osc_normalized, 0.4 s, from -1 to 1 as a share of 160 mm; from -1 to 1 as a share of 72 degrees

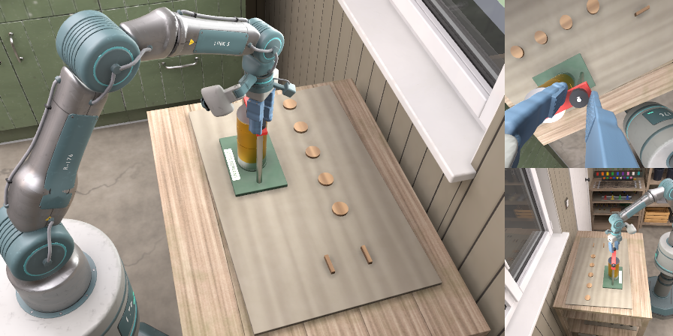R 487 338 253, -3 -5 -100, -51 -86 6, 36. Base. Camera 439 -571 1182, 3 64 -77, 100 -4 0

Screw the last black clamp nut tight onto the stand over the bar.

[0.004, 0.011, 0.002, 0.000, 0.003, -0.034, 0.69, 0.000, 0.000, 0.000]
